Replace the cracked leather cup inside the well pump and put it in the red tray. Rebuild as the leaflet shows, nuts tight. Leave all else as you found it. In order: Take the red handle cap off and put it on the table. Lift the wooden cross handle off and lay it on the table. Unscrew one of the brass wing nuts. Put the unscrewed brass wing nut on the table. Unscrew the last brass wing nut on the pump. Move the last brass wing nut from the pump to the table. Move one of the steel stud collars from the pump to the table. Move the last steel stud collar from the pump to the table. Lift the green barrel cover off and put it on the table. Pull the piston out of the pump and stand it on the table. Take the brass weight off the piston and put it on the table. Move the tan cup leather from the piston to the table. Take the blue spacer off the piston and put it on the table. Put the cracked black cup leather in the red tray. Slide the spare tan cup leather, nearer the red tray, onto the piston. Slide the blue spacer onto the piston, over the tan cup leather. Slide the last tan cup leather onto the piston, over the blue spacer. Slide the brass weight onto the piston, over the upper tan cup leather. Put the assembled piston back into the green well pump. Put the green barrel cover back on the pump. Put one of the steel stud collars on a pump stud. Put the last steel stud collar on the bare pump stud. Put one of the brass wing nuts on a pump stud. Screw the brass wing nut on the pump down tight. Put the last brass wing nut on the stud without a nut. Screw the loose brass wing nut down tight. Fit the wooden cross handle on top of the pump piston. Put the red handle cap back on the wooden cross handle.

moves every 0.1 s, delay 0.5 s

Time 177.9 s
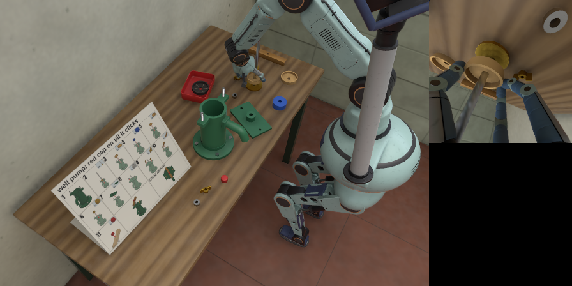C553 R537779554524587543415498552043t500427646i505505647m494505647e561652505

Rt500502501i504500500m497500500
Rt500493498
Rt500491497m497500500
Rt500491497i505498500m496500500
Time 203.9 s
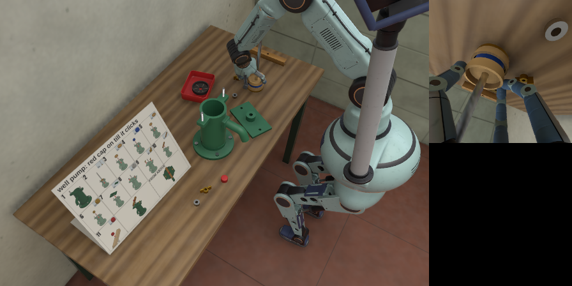C553 R538777552523588542415498552045t500428646i505507647m492507647e564648503

Ri503502500m499500500
Rt500499500
Rt500499500
Ri502499500m500499500
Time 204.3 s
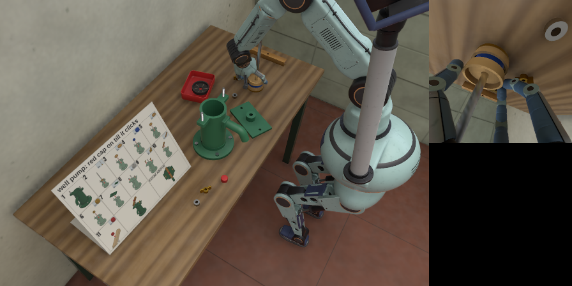C553 R538777552523588542415498552055t500419644i508508646m489509646e564648503

hold
hold
R495493494t500494498
R489485490
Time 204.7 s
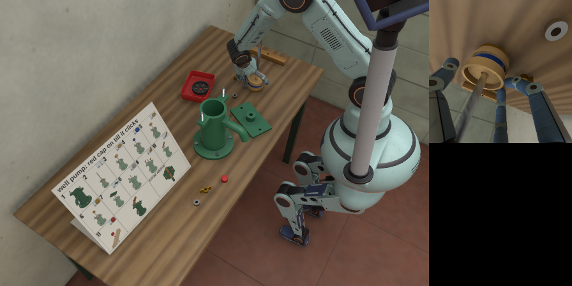C553 R538777552523588542415498552061t500416643i512510646m487509646e564648503

R482479490500502500500t500494498
R476476495500504499500t500495498i500499500
R471476510500507499500t500495498i501499500
R467478525500508499500t500495498
R474485536500509499500t500496498m500499500
R485493541500508500500t500496498
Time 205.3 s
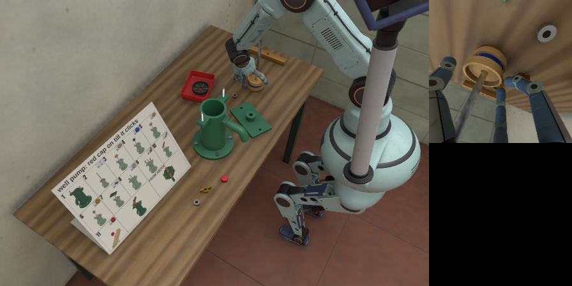C553 R535772549524588542415498552064t500410642i512509646m487508646e564646500

R502502543501508500500t500496498
R518511539501508500500t500496498
R529520531501508500500t500498499
R534525522501508499500
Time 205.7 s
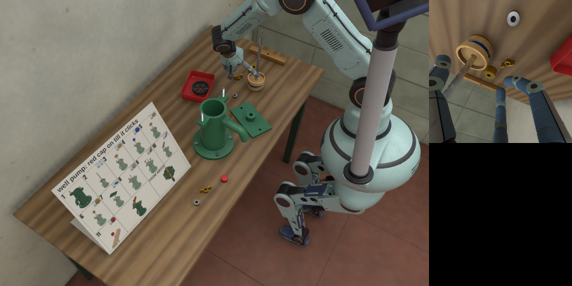C553 R522762555529587539421499561069t500404639i513508646m487508646e561651503

R530527514500507499500
R522524508500505500500
R513518503500504500500
R505512501
